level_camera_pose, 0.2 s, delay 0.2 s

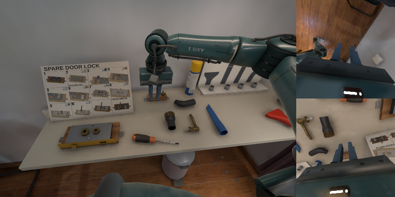R 25 328 384, -1 100 0, -99 -1 -11, 16. L -625 329 109, -1 100 0, -32 0 95, 26. Base. Head -14 41. Camera 441, 0 66 75, 100 0 0
R506582346499600500401499489016 L344582277499600500468500595026 B500500500 E500500

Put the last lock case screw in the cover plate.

R510586371500600500401500489016
